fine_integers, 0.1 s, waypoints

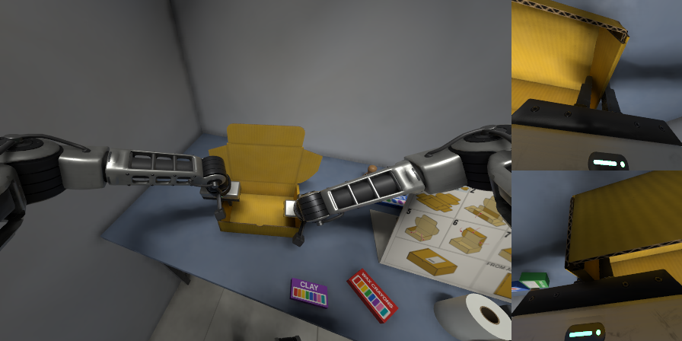R 432 -172 22, 47 -8 -88, 17 99 0, 9. L 471 70 51, 25 -3 -97, 15 99 1, 18. Base. Head -4 45. Camera 118 -6 543, 71 -5 -70, -7 -100 0
43229,-17239,2165,2232,26314,-542,907,47073,7039,5059,2238,28793,-185,1759,0,0,0,-712,7790

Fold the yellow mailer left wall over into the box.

43226,-17242,1364,2129,26084,-654,661,47410,7318,3635,2085,27880,-106,1488,-1,1,-3,-712,7786
